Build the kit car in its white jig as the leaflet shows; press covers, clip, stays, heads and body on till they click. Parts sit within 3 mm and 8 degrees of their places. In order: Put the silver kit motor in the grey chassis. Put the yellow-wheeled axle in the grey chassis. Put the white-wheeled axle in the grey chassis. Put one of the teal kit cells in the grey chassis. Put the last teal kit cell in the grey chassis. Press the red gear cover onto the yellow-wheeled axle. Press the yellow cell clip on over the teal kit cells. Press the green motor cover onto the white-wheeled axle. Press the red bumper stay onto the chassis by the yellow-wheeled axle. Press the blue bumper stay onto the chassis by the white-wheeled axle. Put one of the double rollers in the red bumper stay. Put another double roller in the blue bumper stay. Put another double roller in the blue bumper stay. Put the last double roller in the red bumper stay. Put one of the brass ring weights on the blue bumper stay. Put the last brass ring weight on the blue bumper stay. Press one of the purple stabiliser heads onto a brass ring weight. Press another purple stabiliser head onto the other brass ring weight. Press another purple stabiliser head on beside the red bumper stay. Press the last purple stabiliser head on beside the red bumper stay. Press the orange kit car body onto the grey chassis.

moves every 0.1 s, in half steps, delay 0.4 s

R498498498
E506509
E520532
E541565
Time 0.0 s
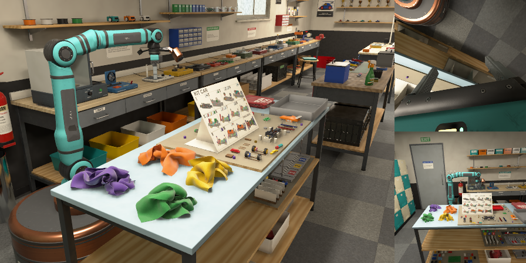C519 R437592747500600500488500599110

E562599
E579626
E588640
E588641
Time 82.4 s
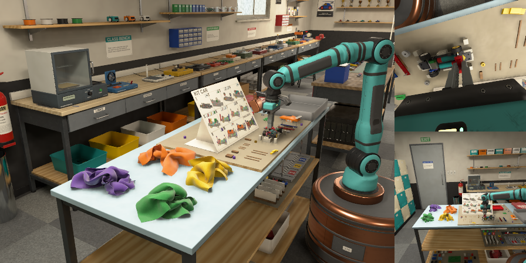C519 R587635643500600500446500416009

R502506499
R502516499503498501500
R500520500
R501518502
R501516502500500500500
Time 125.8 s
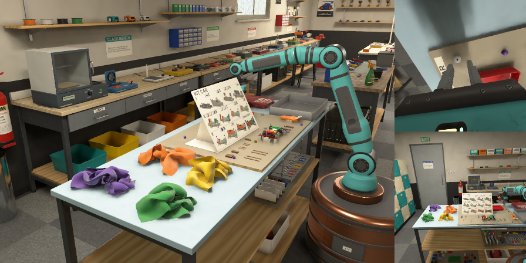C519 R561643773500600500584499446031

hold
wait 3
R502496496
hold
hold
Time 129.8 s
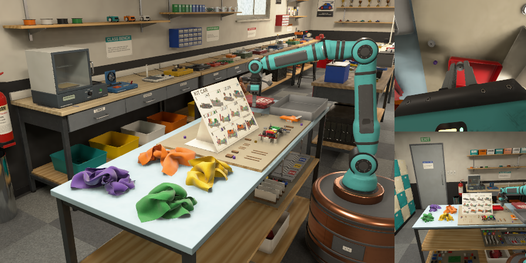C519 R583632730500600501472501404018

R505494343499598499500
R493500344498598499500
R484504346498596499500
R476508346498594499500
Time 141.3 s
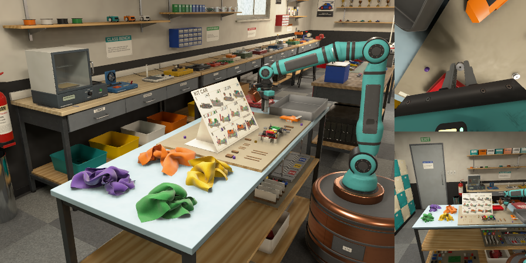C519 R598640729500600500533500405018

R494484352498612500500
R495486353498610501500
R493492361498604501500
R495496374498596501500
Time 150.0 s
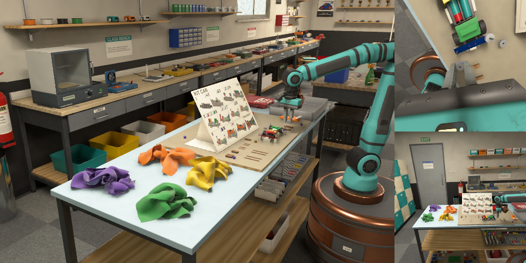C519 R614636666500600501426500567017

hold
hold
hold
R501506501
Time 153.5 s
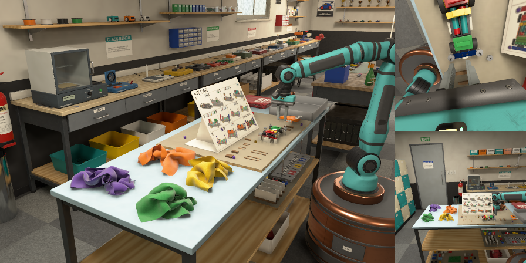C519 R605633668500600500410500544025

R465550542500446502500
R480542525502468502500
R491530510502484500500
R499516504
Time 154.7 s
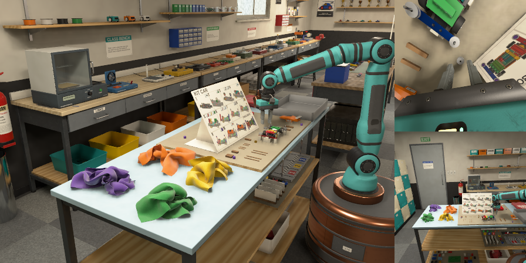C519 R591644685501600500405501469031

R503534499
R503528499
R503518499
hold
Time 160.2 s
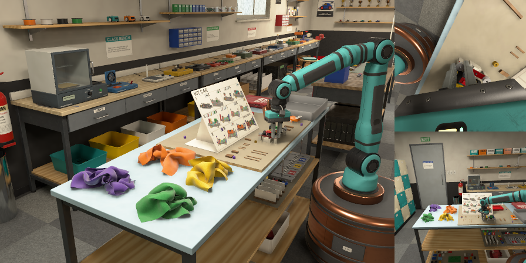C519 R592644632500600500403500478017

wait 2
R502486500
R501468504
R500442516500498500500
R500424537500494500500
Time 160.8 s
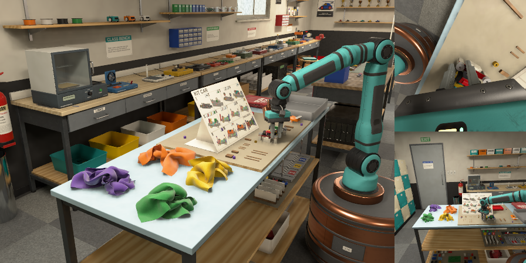C519 R592644632500600500403500478025

R499426574500486500500
R496442610500478500500
R496462635500472500500
R496476649500468500500
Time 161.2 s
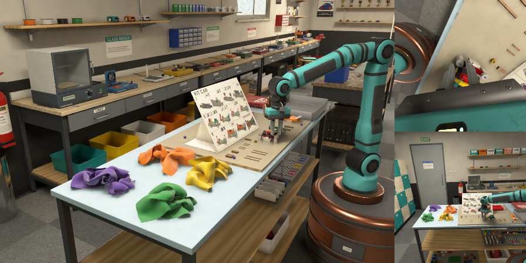C519 R592639633500600500403500477025

R495486652500466500500
R496492655502464501500
R495494655502462501500
R494496656502462501500
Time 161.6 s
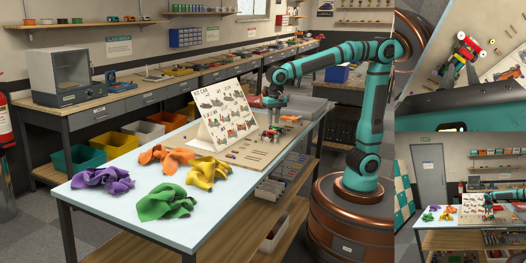C519 R591631650500600499406500466025

R492496656502460501500
R488496656502460501500
R483496655503458500500
R475498652503458500500
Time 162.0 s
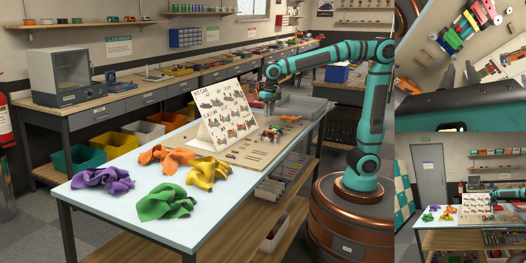C519 R590629674500600499414499448025

R461502648503456500500
R444506642503458500500
R425510630501460502500
R406514617501464502500
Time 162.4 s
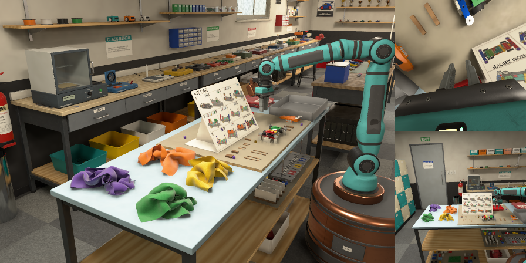C519 R588629698500600499428499431025

R388520595501468502500
R373524577503474501500
R364528556503480501500
R359530541503486501500
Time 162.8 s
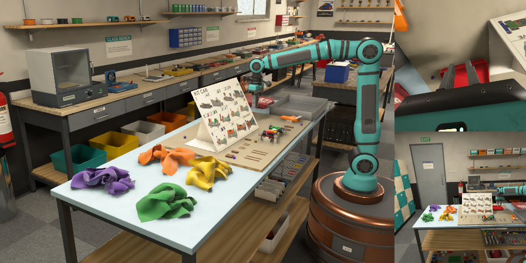C519 R579630719500600499445499417025

R356532528501490502500
R354534519500492500500
R363536511500494500500
R374534507
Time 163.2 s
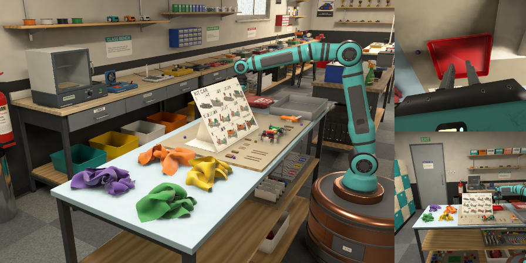C519 R559633732500600500457500410025

R403530502501496502500
R432524498
R461516499
R481508497
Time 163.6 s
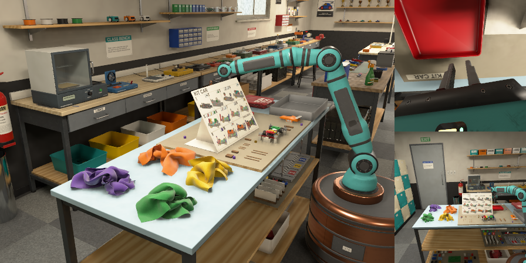C519 R536639735501600500461500408025

hold
hold
hold
hold
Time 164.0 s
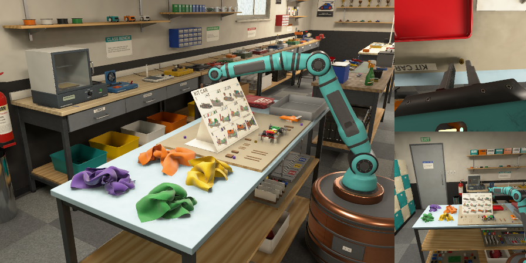C519 R525643735500600500463500407025

hold
hold
R501496497
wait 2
R503510497
R503524497
R503534497
R502534499
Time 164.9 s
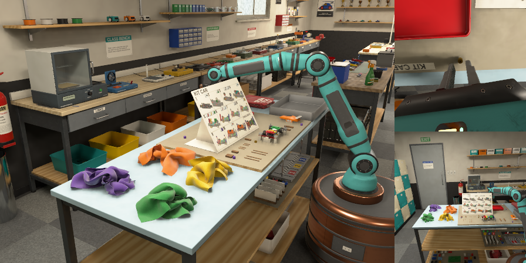C519 R525644735500600500463500407025

R502526499
R502516499
R502508499
hold
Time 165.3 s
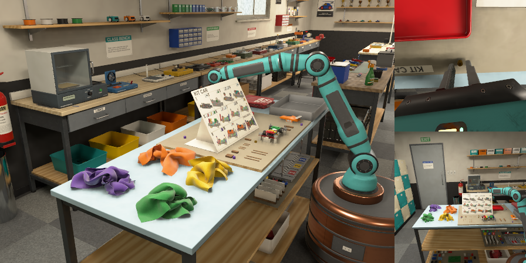C519 R525648735500600500463500407025

hold
hold
hold
R501496497500500500474
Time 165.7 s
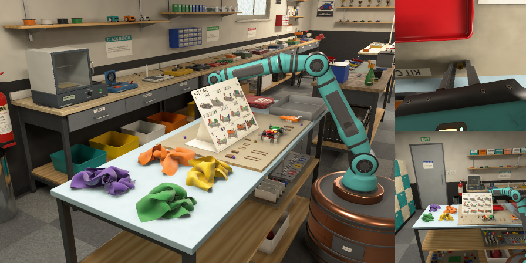C519 R525651735500600500463500407025

hold
hold
hold
hold
hold
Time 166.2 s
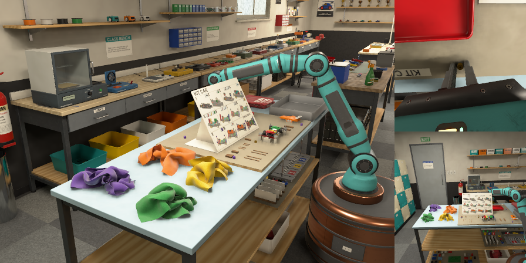C519 R525651735500600500463500407012

R504484499
R506470500
R523450499501496502500
R544438497501492502500
R580440496500484500500
R609448494500478500500
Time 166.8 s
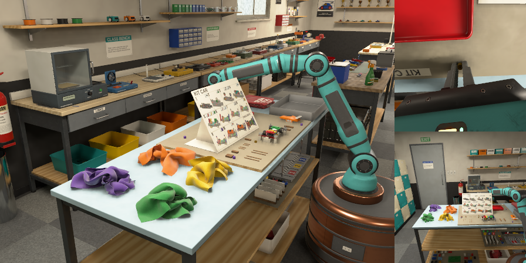C519 R525650735500600500463500407012

R631460493500472500500
R640468490500470500500
R644474486499470498500
R642478483500468498500
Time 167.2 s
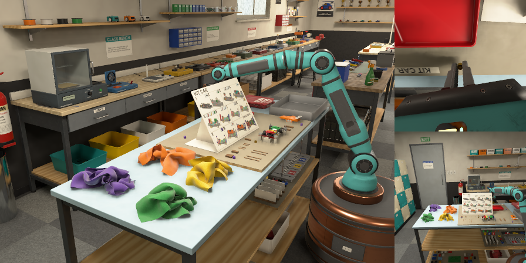C519 R532642735500600500467500405012

R642480478500468498500
R641482473500466500500
R639482463500466500500
R635484450500464500500
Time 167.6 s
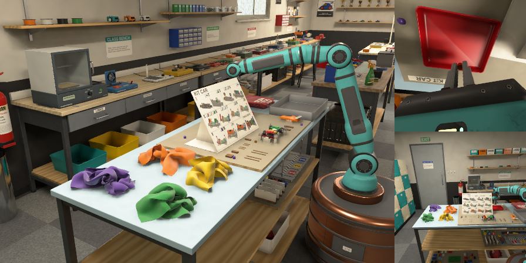C519 R554637733499600500483500401012

R625486433500462498500
R611488412500460498500
R588490394500454498500
R565492376500450500500
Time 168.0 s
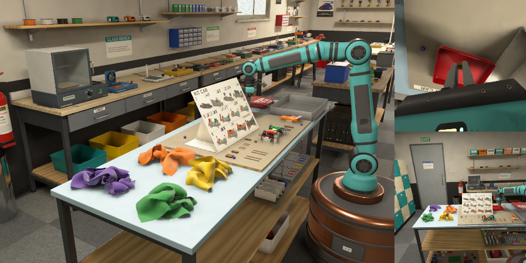C519 R575635729499600500501500400012

R541496365500442500500
R524498359500438500500
R509500356498432499500
R502502357498428499500
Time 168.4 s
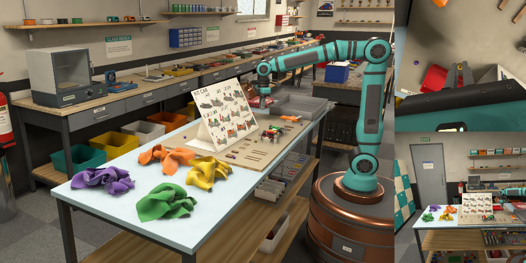C519 R592633716500600500524500403012

R496504365497428501500
R494506376497434500500
R494508403497446500500
R493508430497460500500
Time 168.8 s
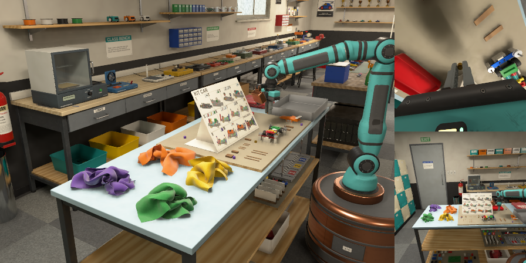C519 R596633694500600501555501417012

R495508458
R497506478500488500500
hold
R501500497500498500500
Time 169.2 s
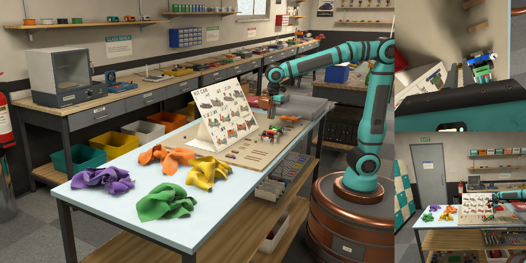C519 R595635676500600500580500440012

hold
hold
hold
hold
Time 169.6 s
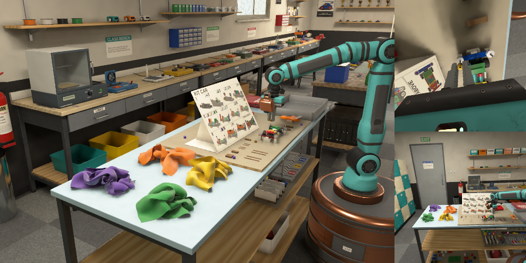C519 R594636672500600500585500447012

hold
hold
R501498502
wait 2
R502504499
R502510499
R502514499
R503516501
R503516501
R503516501
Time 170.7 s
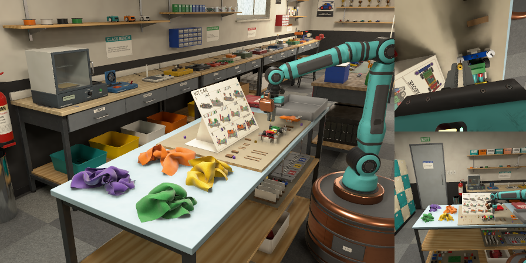C519 R594636672500600500585500447012

R502516499
R502516499
hold
hold
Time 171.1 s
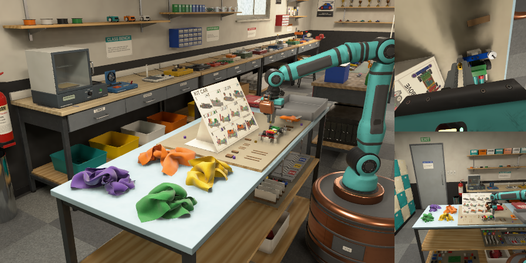C519 R594639672500600500585500447012

hold
hold
R501500502500500500510
R501500502500500500508
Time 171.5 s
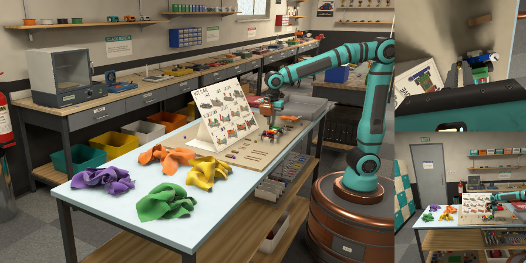C519 R594642672500600500585500447012

hold
R502498499
hold
hold
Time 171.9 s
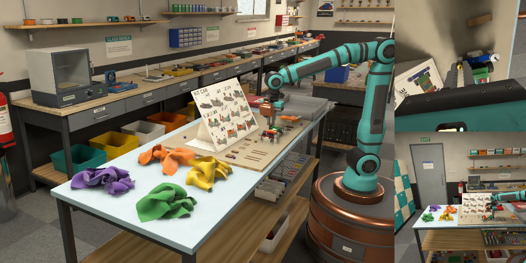C519 R594642672500600500585500447022

R502486499
R501472497
R494454487500502500500
R482444471500504500500
R462454444500508500500
R444474417500510500500
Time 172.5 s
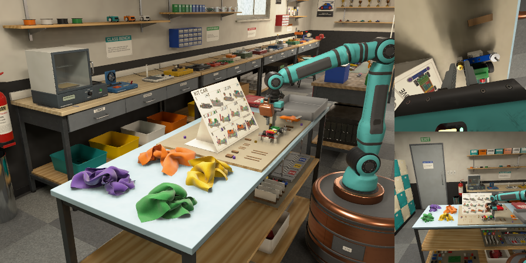C519 R594642672500600500585500447020

R433496398500514500500
R428510390500514500505
R429518389498514501500
R429526391498514501500
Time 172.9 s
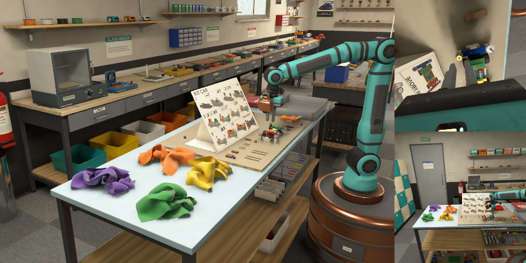C519 R592635668500600500584500445020

R435532399498514501500
R442536411498512501500
R458534434
R472530455498506501500
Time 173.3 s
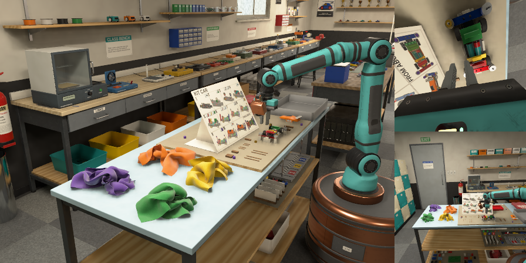C519 R581635652501600500579500439020

R485520476
R494512490
hold
hold
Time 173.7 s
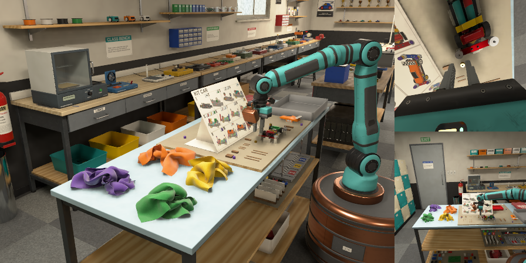C519 R571640638500600500575500434025

hold
hold
R500512500
R500526500
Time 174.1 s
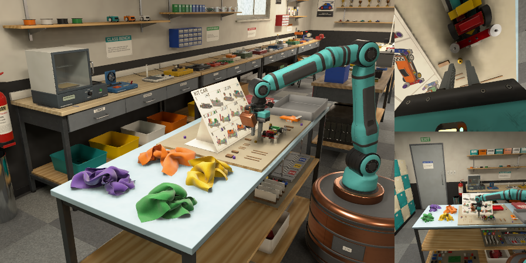C519 R569643635500600500574500433025

R500536500
R501536501
R503528500
R503518500
hold
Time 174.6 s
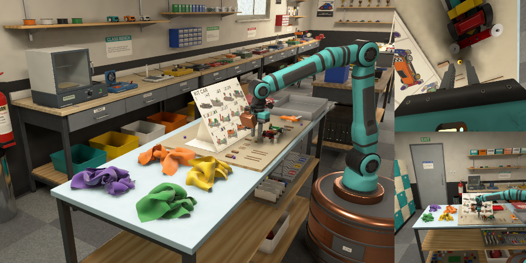C519 R569645634500600500574500433025

R501502501
R501500501
hold
hold
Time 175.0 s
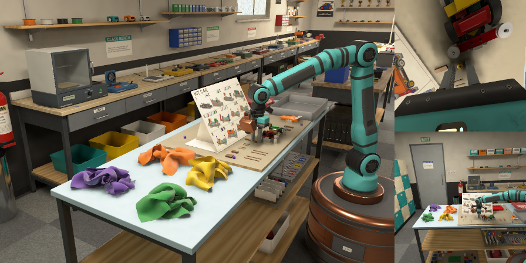C519 R569651634500600500574500433025

R503498500500500500475
hold
hold
hold
hold
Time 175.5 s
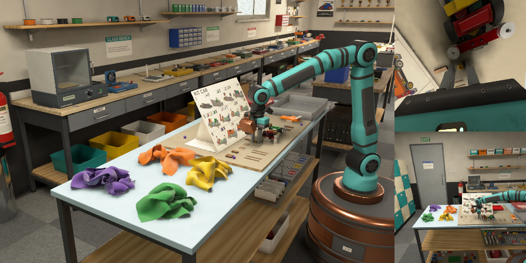C519 R569651634500600500574500433025

hold
R501484501
R503468503
R512440508501498501500
R526420517501496501500
R556414536500494500500
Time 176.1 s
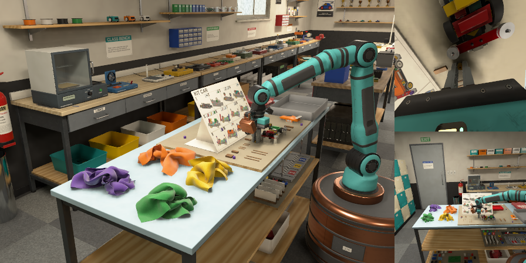C519 R569651634500600500574500433011

R583424554500490500500
R609442570500488500500
R621458578502486499500
R626474581502486499500
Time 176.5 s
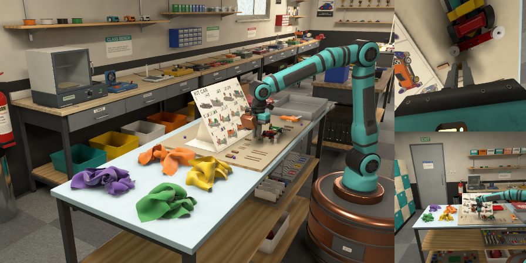C519 R570644635500600500575500434011

R624486580502486499500
R619498578502486499500
R608508570502488499500
R584516554500490500500
